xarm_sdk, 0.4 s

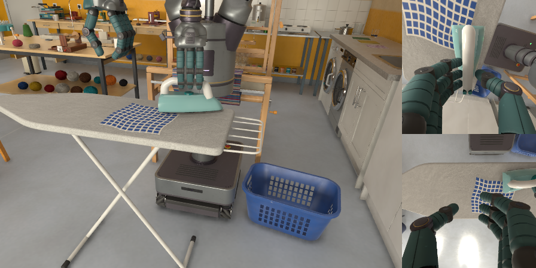R 632 -268 1126, 0 0 -100, 0 100 0, 59, tips 0 -45 232, 37 42 234, 0 42 234, -37 42 234. L 562 51 1011, -1 1 -100, -97 -23 1, 33, tips 0 32 232, 37 -29 234, 0 -29 234, -37 -31 235. Camera 1642 345 1340, -87 -19 -46, -23 97 3
right.set_servo_cartesian([631.5, -268.0, 1126.5, -180.0, -0.1, 180.0])
right.set_gripper_position(249)
right.move_thumb(0.0, -45.1, 231.8)
right.move_index(36.8, 42.3, 234.3)
right.move_middle(0.0, 42.3, 234.3)
right.move_ring(-36.8, 42.3, 234.3)
left.set_servo_cartesian([562.4, 51.2, 1011.5, 179.7, 0.4, -76.5])
left.set_gripper_position(139)
left.move_thumb(0.0, 32.2, 231.7)
left.move_index(36.8, -28.9, 234.4)
left.move_middle(0.0, -29.1, 234.4)
left.move_ring(-36.8, -31.2, 234.7)

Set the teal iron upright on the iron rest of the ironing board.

right.set_servo_cartesian([631.3, -268.0, 1126.5, -180.0, 0.0, 179.9])
right.set_gripper_position(252)
right.move_thumb(0.0, -45.7, 231.9)
right.move_index(36.9, 42.5, 234.2)
right.move_middle(0.0, 42.5, 234.2)
right.move_ring(-36.9, 42.5, 234.2)
left.set_servo_cartesian([562.0, 51.4, 1012.2, 179.8, 0.4, -76.4])
left.set_gripper_position(109)
left.move_thumb(0.0, 24.7, 231.6)
left.move_index(36.9, -27.9, 234.6)
left.move_middle(0.0, -29.8, 234.7)
left.move_ring(-36.9, -33.2, 234.5)
